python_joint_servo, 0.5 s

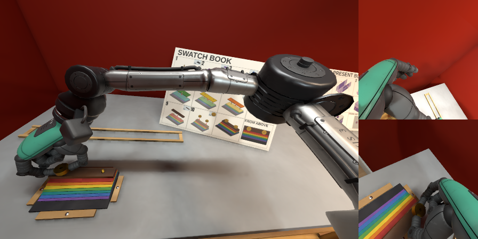R joints 130 17 -101 95 123 -50 -27, 475 130 24, 0 -2 -100, -11 99 -2, 9, tips 18 30 106, 18 63 107, 7 45 63, -10 42 57, -22 42 52. L joints 123 127 -7 129 125 -94 110, 238 328 387, 80 -49 -36, -48 -87 10, 96, tips 15 12 123, 21 -106 124, 4 -106 125, -13 -107 122, -28 -104 102. Torso joints 75. Base. Head -20 14. Camera 258 -32 305, 75 -33 -57, -32 -94 13
right.servo_j([2.276, 0.295, -1.756, 1.660, 2.141, -0.881, -0.477])
right.gripper.move(0.009)
right.move_thumb(0.018, 0.030, 0.106)
right.move_index(0.018, 0.063, 0.107)
right.move_middle(0.007, 0.045, 0.063)
right.move_ring(-0.010, 0.042, 0.057)
right.move_little(-0.022, 0.042, 0.052)
left.servo_j([2.142, 2.211, -0.130, 2.243, 2.176, -1.646, 1.926])
left.gripper.move(0.096)
left.move_thumb(0.015, 0.012, 0.123)
left.move_index(0.021, -0.106, 0.124)
left.move_middle(0.004, -0.106, 0.125)
left.move_ring(-0.013, -0.107, 0.122)
left.move_little(-0.028, -0.104, 0.102)
torso.move(0.075)
base.move(0.000, 0.000, 0.000)
head.move(-0.350, 0.250)

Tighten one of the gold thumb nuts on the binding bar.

right.servo_j([2.774, 0.153, -2.114, 1.934, 1.709, -0.559, 0.947])
right.gripper.move(0.000)
right.move_thumb(0.018, 0.033, 0.104)
right.move_index(0.019, 0.057, 0.105)
right.move_ring(-0.010, 0.043, 0.056)
right.move_little(-0.022, 0.041, 0.051)
left.servo_j([2.145, 2.211, -0.135, 2.247, 2.175, -1.645, 1.926])
head.move(-0.348, 0.250)
